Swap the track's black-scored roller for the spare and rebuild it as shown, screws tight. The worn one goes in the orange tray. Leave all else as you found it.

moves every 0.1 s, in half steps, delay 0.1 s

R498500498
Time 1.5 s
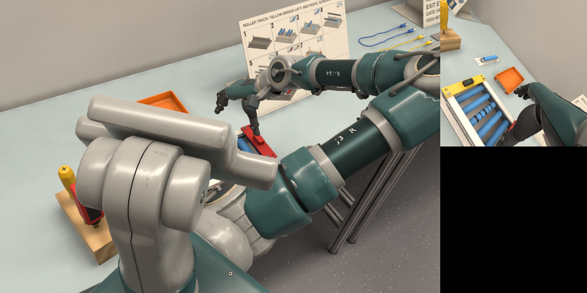C549 R519670419500600500422500563096t515488623i521606624m504606625r487607622l472604602e580579349

R498506498
R498520498e502524504
R498536498e502542502
R498546498e502554502
R498544500e502552502
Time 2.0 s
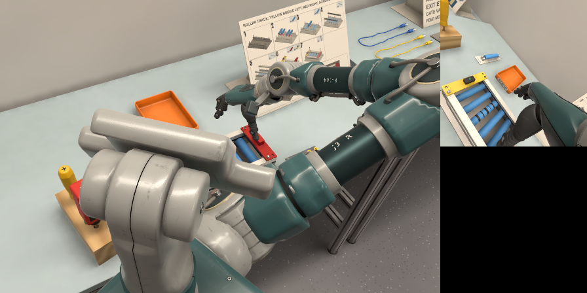C549 R519676419500600499422500563096t515488623i521606624m504606625r487607622l472604602e580585349

R498536498e504548500
R498520498e504532500
hold
hold
hold
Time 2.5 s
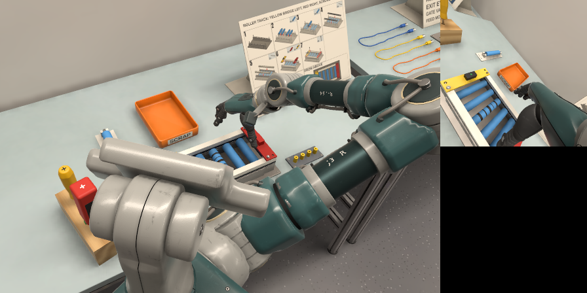C549 R519681419499600500422500563096t515488623i521606624m504606625r487607622l472604602e580590348

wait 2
B500499499
R498500498 B498494497
B496487492
B493478487
B490470481
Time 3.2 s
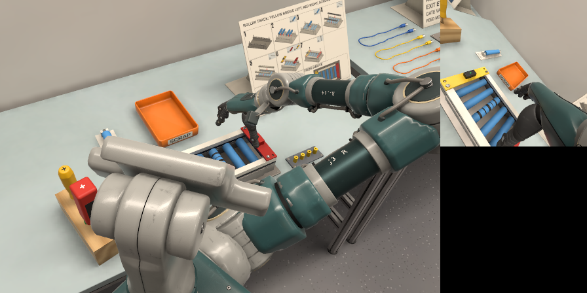C549 R523681421500600500423500564096t515488623i521606624m504606625r487607622l472604602e585591350

B488463478
B486458475
B485455473
B484453471
B484452470
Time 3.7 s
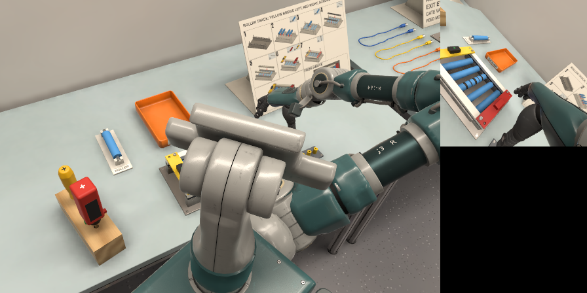C549 R553681429499600499429500570096t515488623i521606624m504606625r487607622l472604602e610591353

B484453471
B485455473
B486459475
B488464478
B490471481
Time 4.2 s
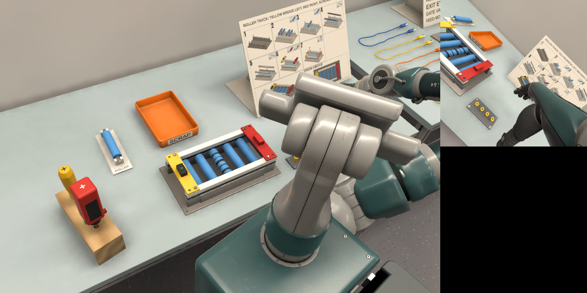C549 R587681435499600500436500577096t515488623i521606624m504606625r487607622l472604602e635590354

B493478486
B496486491
B498493497
hold
hold
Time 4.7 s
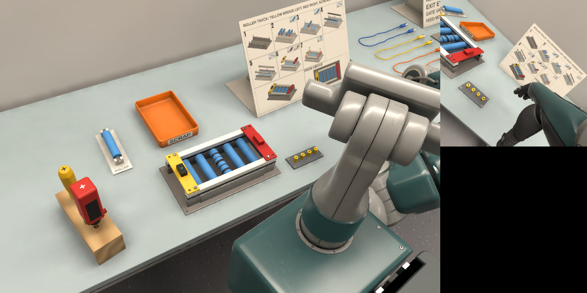C549 R600681436499600500438500579096t515488623i521606624m504606625r487607622l472604602e643590354

hold
hold
hold
R476500504504496508500r500496500l500497502
R450500510508492516500t500508502i500496501m500498500
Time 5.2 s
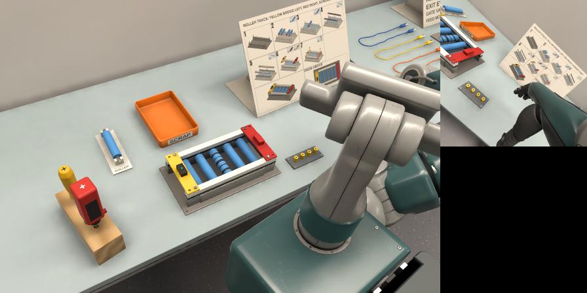C549 R600681437499600500438500579096t515488623i521606624m504606625r487606622l472604602e644591354

R418502518512486528500t500502501i500498501r500499500l500499501
R396502522516482536500t500507502i500495501m500495500r500499500l500499500
R372496526520480542500t500499500i500499500m500497500
R358486526524482544500r500499500
R350478524524484544500
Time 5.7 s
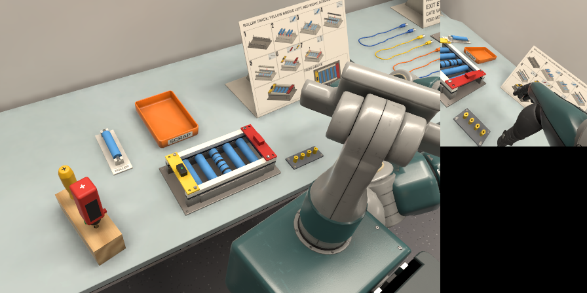C549 R575680442471595511432472568093t515493625i521601625m504602625r488603622l473598605e651612364

R348472518522486542500
R348468512518488538500l499504498
R348464504516490532500
R350460496514490528500
R352458486512490524500
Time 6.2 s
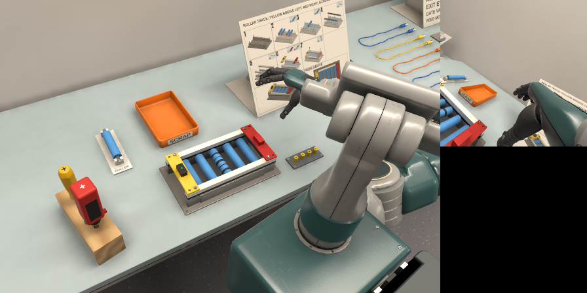C549 R536672446440578520440440553095t515492624i521602625m504602625r488603622l472600605e646629386

R364460478510492518500
R380464470506492510500
R388464466506490506500
R378462454506486504500
R366460440506482500500
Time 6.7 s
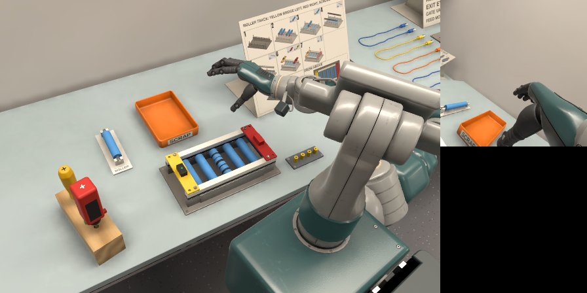C549 R505663440430569519443430544095t515492624i521602625m504602625r488603622l472600605e630644406

R362462422508478494500
R370464408510474490500
R380468394512470486500e380498564
R390470386514466484500e378476556
R400472376516464480500
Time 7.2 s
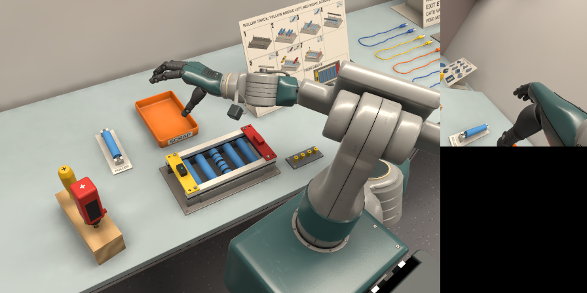C549 R473654419433573510430433524095t515492624i521602625m504602625r488603622l472600605e600648424

R410476366518460476500
R422480356524456474500
R434486350528452474500
R450490342530448472500e376412498
R464496338534444470500
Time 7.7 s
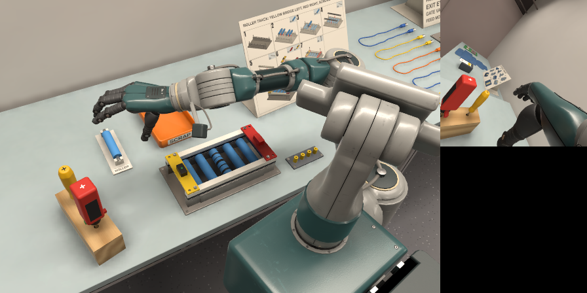C549 R453651384448585503416449483095t515492624i521602625m504602625r488603622l472600605e566632429

R482502336540440468500
R494516344542440470500
R500540378546450484500
R500570422548466500500
R498588470544484516500
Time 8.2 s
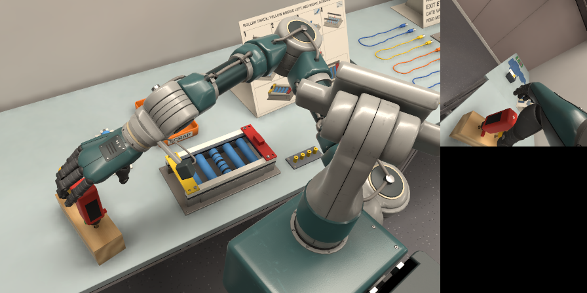C549 R451657350464592517427484433095t515492624i521602625m504602625r488603622l472600605e539615419

R494590498538496524500
R494576506528500524500
R496556504522500518500
R498528500512500510500
hold
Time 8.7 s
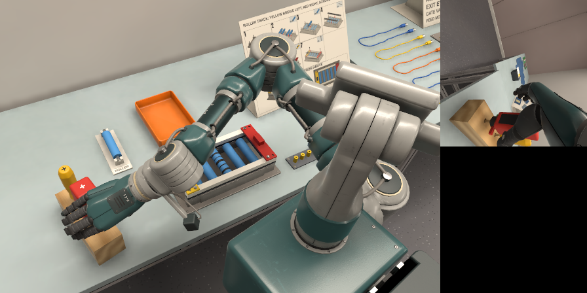C549 R449674350449577539432492427095t515492624i521602625m504602625r488603622l472600605e533627419

R500500496
hold
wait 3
R498498494
hold
hold
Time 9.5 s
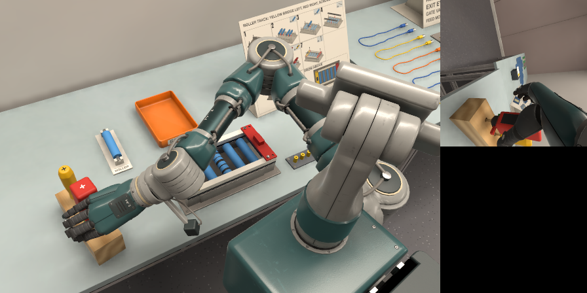C549 R449674350448576539432491427095t515492624i521602625m504602625r488603622l472600605e532627419

hold
R498510502506500504500t500503500i500497500m500497500r500497500l500499500
R494520508512500508500t500505501i500496501m500499500e496514498
R492534512518500514500t500502500i500498500m500498500r500498500e494528498
R490540516522500518500
R488546520522500518500
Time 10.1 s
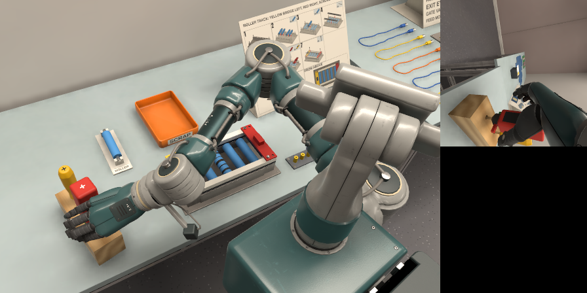C549 R447679352443569545433493426089t515495625i521598626m504600625r488600622l473596606e532632418

R484546522520500516500
R482540520514500512500
R484532514508500506500
R490518508
hold
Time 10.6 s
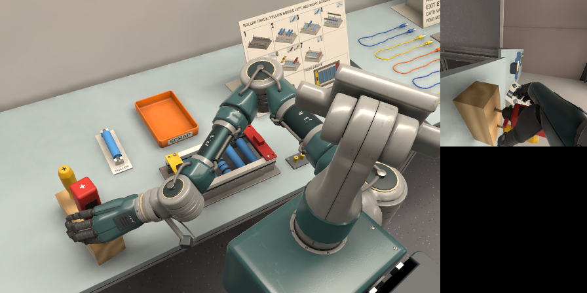C549 R443688358437557553434495425090t515495624i521599625m504599625r488600622l473596607e532641419

hold
Rt500503500i500497500m500497500r500497500l499497502
Rt500508500i500491500m500492500r500492500l500491503
Rt500512500i500488500m500488500r500488500l500489502
Rt500511500i500488500m500488500r500488500l500492501
Rt500511500i500488500m500488500r500488500l500495500
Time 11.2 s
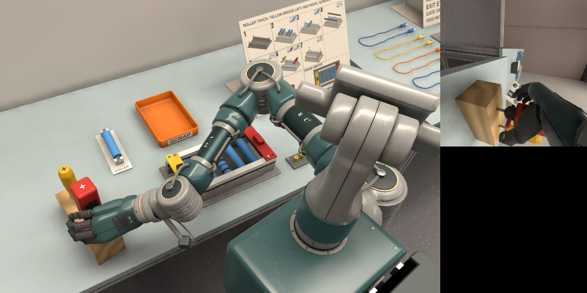C549 R443688358437557553434495425069t515505625i521588625m504589625r488590622l473585609e532641419

Rt500511500i500495500m500489500r500490500l500495500
Rt500503500i500495500m500495500r500495500
Ri500498500m500501500r500495500l499500500
Rt500508499i500495499m500500499l500499500
Rt501517498i500492499m500497499
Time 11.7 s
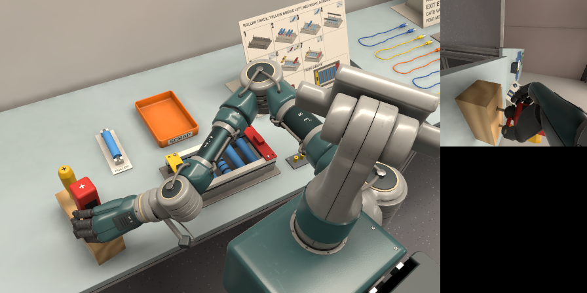C549 R443688358437557553434495425052t515512625i521578625m504580625r488577622l472581609e532641419

Rt501519497i500492499m500496499r500497499
Rt501519497i500491499m500493500l500499500
Rt500510498r500498500
Rt500505499i500498500r500499500
Rt499502500i500503501m501492499
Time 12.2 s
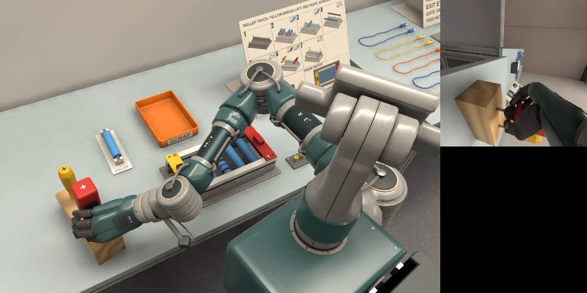C549 R443688358436557553434495425036t516522624i521568624m503579626r488575621l473579609e532641419

Rt499500500i500505501m501493499
Ri500501500m500497499
Rt500501500i500497499m500501500r500501500
Rt500501500i500498499m500502500l500501500
Rt500499500m500503500r500502500l500502500
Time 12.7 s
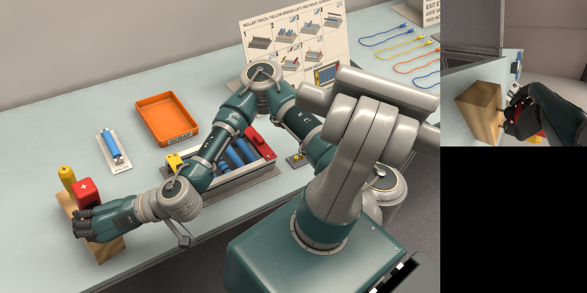C549 R443688358437557553434495425039t516521624i521569624m503580626r488576621l473580609e532641419

Rt500498500i500502500m500503500r500503500l500503500
Rt500497500i500503500m500504500r500503500l500503500
R498500496t500491500i500513501m501509500r500508500l500510499
Rt499485500i500518501m501515499r500513500l500510499
Rt499482500i500521501m501516499r500515500l500510497
Rt499486500m500508499r500511500
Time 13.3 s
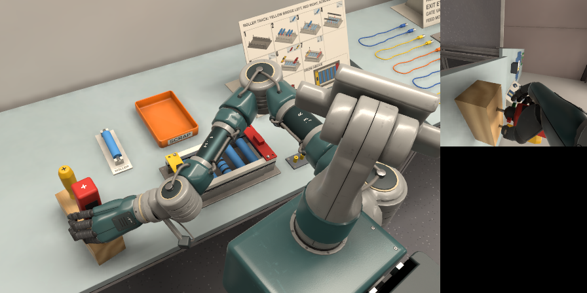C549 R443688358437557553434495425072t515505624i521588625m504596625r487591621l472594608e532641419

Ri500507500m500501500l500504498
Rt500497500m500497500
R500488498498502496500
R498470496492506488500
R498444492484512480500l499502499
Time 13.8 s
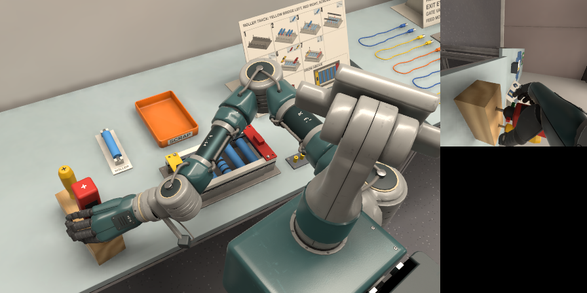C549 R443686358439560553432496427083t515497624i521595625m504596625r487596621l473594607e531638418

R496426490478516472500l499503499e488404490
R496424492474514466500t500502500m500499500r500496500l499500500
R494436496468510464500t500507501i500497500m500498500
R494458500464508464500t501515501i499493501m500496500
R492472508462504466500t501521500i499489501m500493500
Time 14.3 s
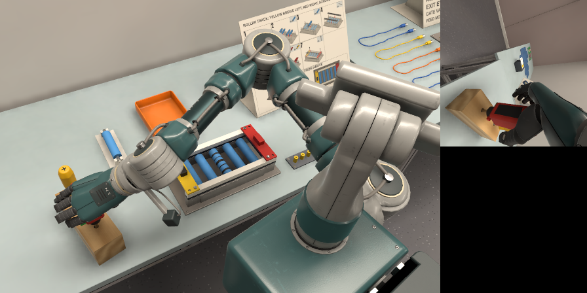C549 R443671357465584541424500435073t515505625i521592626m504594625r487592621l472594607e530619416

R490488508462500468500t500500499i500497499m500495500r500497500l500497501
R490496508460500468500t499497499i500501499
R492506504462500470500t499491499i500503499l500497501
R494514504464500470500l501498501
R496524502470500474500t500497500l501498501
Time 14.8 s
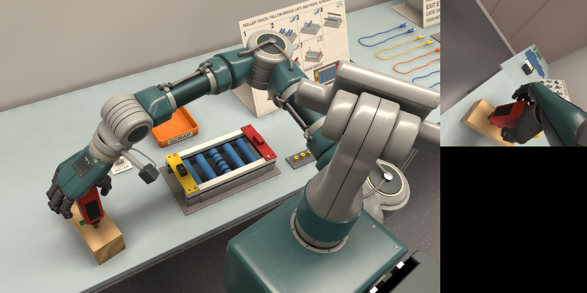C549 R441671358491599511424500435068t515506624i521589625m504589625r487590621l472591609e530624417

R498532500478500482500l500500501
R500530498488500492500
hold
hold
R500500496
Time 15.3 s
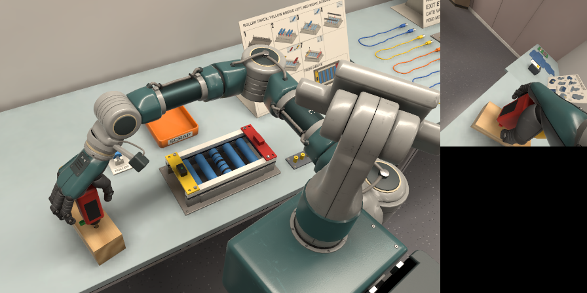C549 R441676358499600501424500435069t515505624i521589625m504589625r487590621l473589609e529631417

hold
Rt500502500i500498500m500497500r500498500l499500500
R500500500502506498500t500505500i500497500m500499500l499500500
R502500500502512498500t500502500i500498500m500498500r500498500l500501500
R502500500502514500500e506486502
R502500500500512500500t500499500
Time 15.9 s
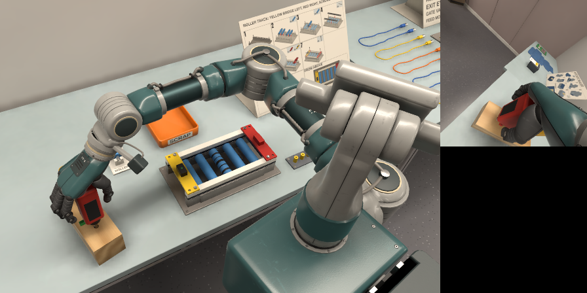C549 R442677359500600502420501440064t515508624i521587625m504587625r488587621l473589609e530629417

hold
hold
hold
Rt500505500i500494500m500495500r500495500l500496500
hold
Rt500505500i500494500m500495500r500495500l500496500
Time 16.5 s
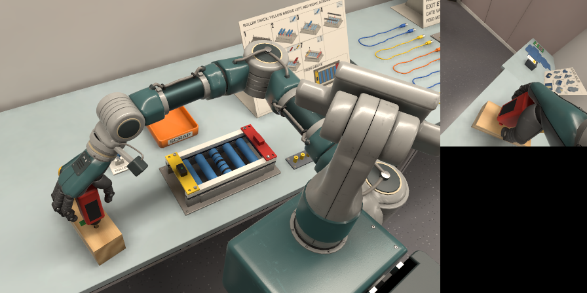C549 R442677359500600501418501442057t515511624i521582625m504583625r488583621l473586609e530628417

Rt500505500i500495500m500495500r500495500l500496500
Ri501495500m500495500r500495500l500495500
Rt500504500i501495500m500495500r500495500l500496500
Rt500504500i500496500m500495500r500495500l500496500
Rt500504500i500496500m500495500r500495500l500496500
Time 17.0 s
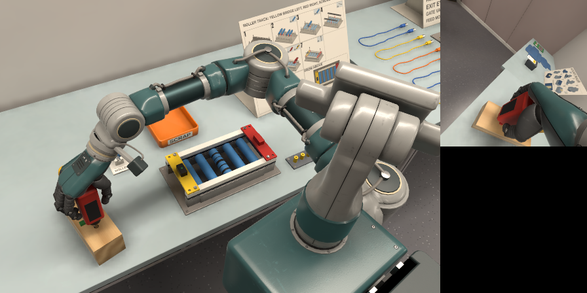C549 R442677359500600501418501442043t515517624i521575625m504576625r488576622l473579609e530628417

Rt500499500i500501500m500495500r500495500l500496500
Rt500505500i500498500m500499500r500496500l500494500
Rt501517497i499491499m500497499
Rt502528493i499485497m500494498
Rt502527492i499484496m500491497r500495499
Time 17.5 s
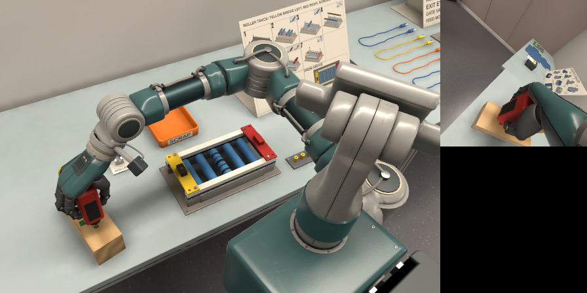C549 R442677359500600501418500442037t515522624i521574625m504574625r487572622l473572609e530628417

Rt503529491i500481495m501488497l500498500
Rl500497500
Rt502529491r501495499
hold
R500496498
R500478498
R500452496
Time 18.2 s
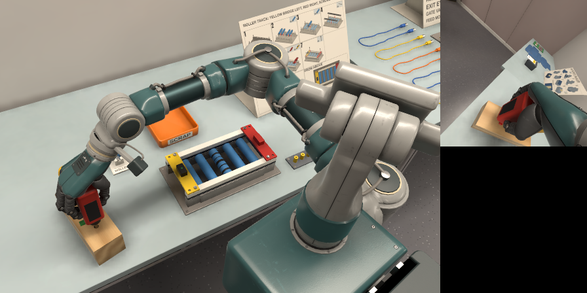C549 R442676359500600501418501442036t516522624i521573625m504573625r488570622l473569609e530628417

R500428496e500460494
R502414496
R514414504
R530424512500502500500
R560452530500504500500
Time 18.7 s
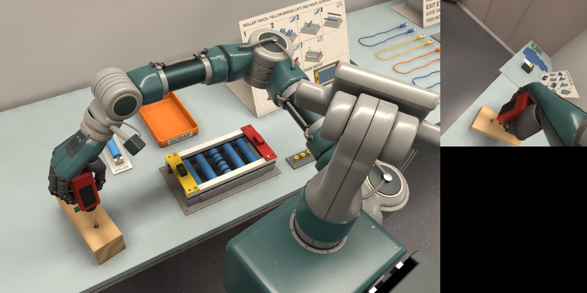C549 R443659360500600502418501442036t516522624i521573625m504573625r488570622l473569609e533618417

R586480544500504498500e586496538
R600496552500504498500e602504540
R602498552500506498500e606506534
R600498550e610510528
R598498550500504498500
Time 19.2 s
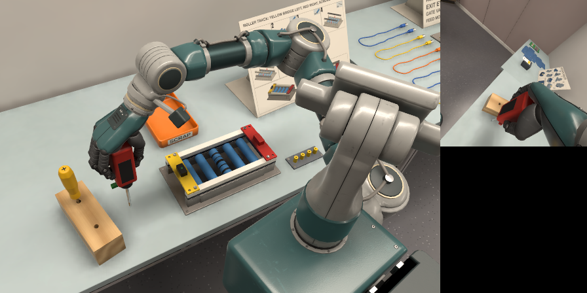C549 R465655371500600501416501446036t516522624i521573625m504573625r488570622l473569609e558618426

R598500550500504498500
R598500550500506498500
R596500548e612520498
R586502542500504498500t500529491i499482496e604518492
R558514528e574518492
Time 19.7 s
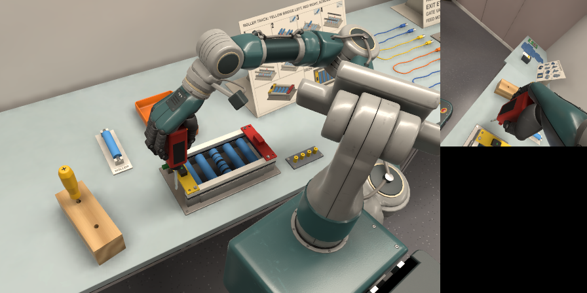C549 R490655385501600501414501449036t516522624i521573625m504573625r488570622l473569609e586623427

R530526514e540516494
R508522504
hold
hold
hold
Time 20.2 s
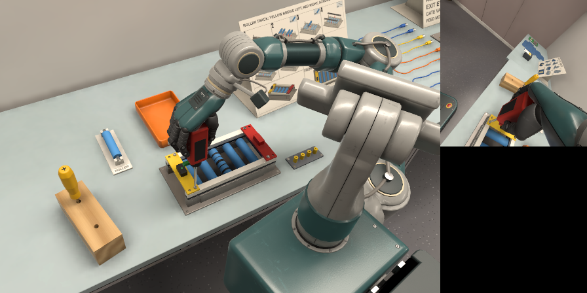C549 R496659388501600501413502450036t515522624i521573626m504573625r488570622l473569609e591626426

hold
R500502496
R500510496
R500518496
R500522498
R500520498
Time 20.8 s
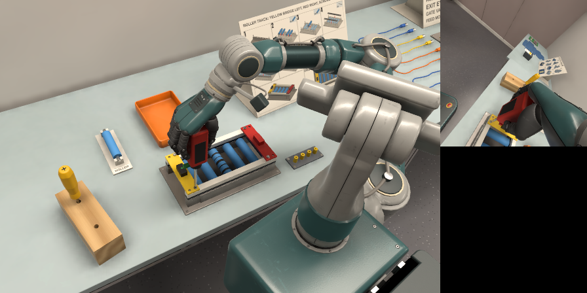C549 R496661388501600501413501450036t515522624i521573625m504573625r488570622l473569609e591627426

R500520496
R500518498
R500516498t502530490m500491497
hold
R502514496500500498500
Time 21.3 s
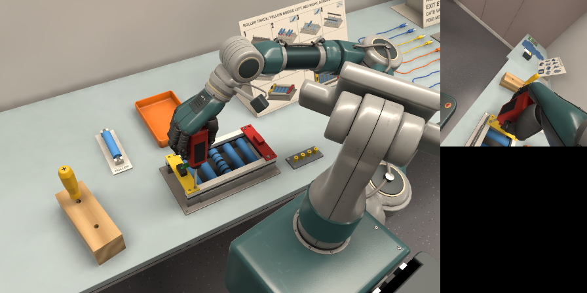C549 R496661388501600501413501450036t516522624i521573625m504573625r488570621l473569609e591627426

hold
hold
hold
hold
hold
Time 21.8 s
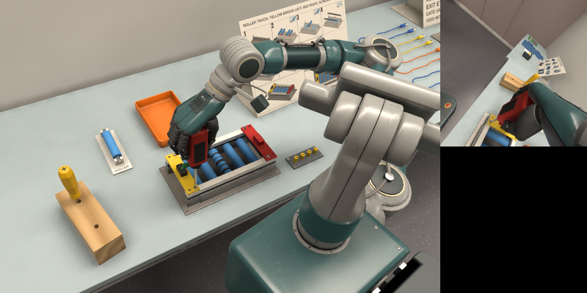C549 R496661388500600501413501450036t516522624i521573625m504573625r488570621l473569609e591627426

R502514498
hold
R500514498
R500514496
hold
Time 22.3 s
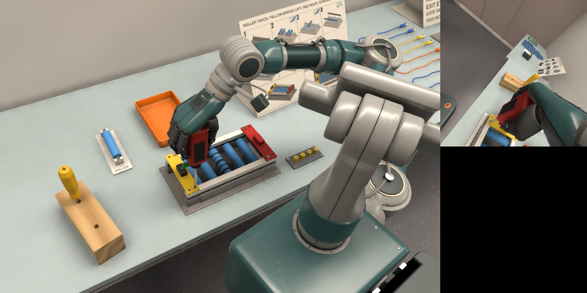C549 R495661388500600501413501450036t516522624i521573625m504573625r488569621l473569609e591627426

R502514496
hold
hold
R502514496
hold
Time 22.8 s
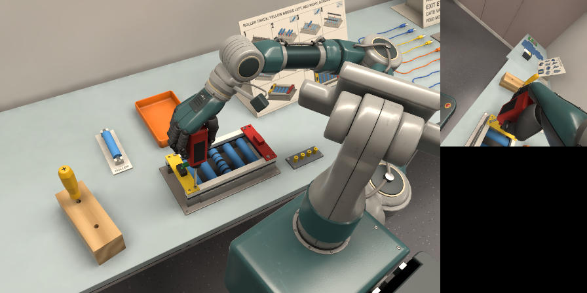C549 R496661388501600501413501450036t516522624i521573625m504573625r488569621l473569609e591627426

hold
R502514498
hold
hold
R502514496
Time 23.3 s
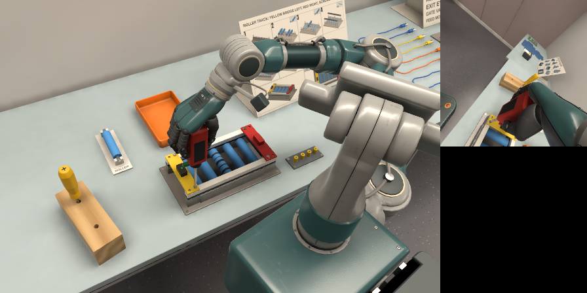C549 R496660388500600501413501450036t516522624i521573625m504573625r488569621l473569609e591627426

hold
hold
hold
hold
hold
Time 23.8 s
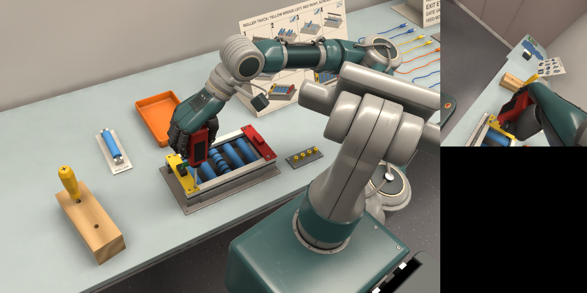C549 R496660388500600501413501450036t516522624i521573625m504573625r488569621l473569609e591627426

hold
hold
hold
hold
hold
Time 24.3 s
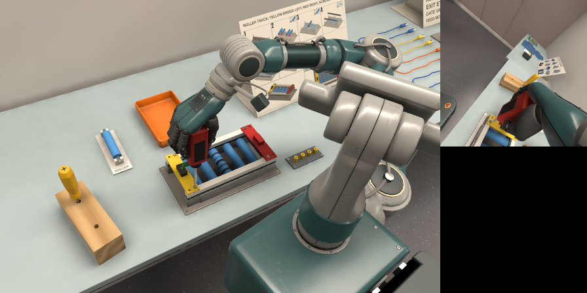C549 R496660388500600501413501450036t516522624i521573625m504573625r488569621l473569609e591627426

hold
hold
hold
hold
hold
